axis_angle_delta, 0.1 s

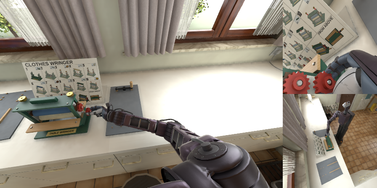R 545 65 84, 33 94 1, 82 -28 -50, 33, tips 12 17 104, 20 62 105, 5 62 105, -9 36 47, -18 35 43. Base. Head -28 46. Camera 122 -39 564, 61 -32 -72, -47 -88 0

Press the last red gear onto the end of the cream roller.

position: 0.2 0.6 0.1; rotation: -0.09 -0.32 -0.94 0.1; gripper: 1.8; thumb: 0.3 1.7 -0.4; index: -0.1 -0.8 -0.1; middle: 0.0 -0.7 -0.2; ring: 0.0 0.0 0.0; little: 0.0 0.0 0.0
base: 0.0 0.0 0.0
